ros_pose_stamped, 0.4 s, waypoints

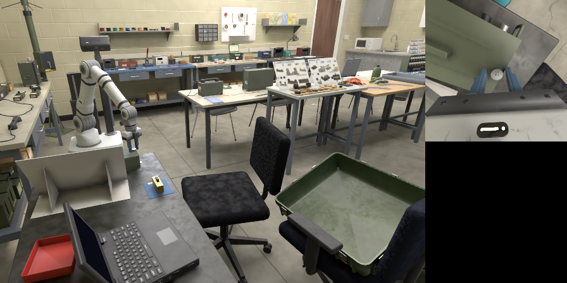R 454 268 789, -1 -1 -100, -56 83 0, 38. Base. Camera 1983 175 1448, -86 34 -39, 37 93 -1
pose: {position: {x: 0.4536, y: 0.2679, z: 0.7891}, orientation: {x: 0.292, y: -0.956, z: 0.002, w: 0.005}}
gripper: {position: 0.0378}
base: {forward: 0.0000, left: 0.0000, turn_left: 0.000}

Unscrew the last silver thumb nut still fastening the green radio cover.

pose: {position: {x: 0.4537, y: 0.2694, z: 0.7887}, orientation: {x: 0.293, y: -0.956, z: 0.002, w: 0.005}}
gripper: {position: 0.0000}
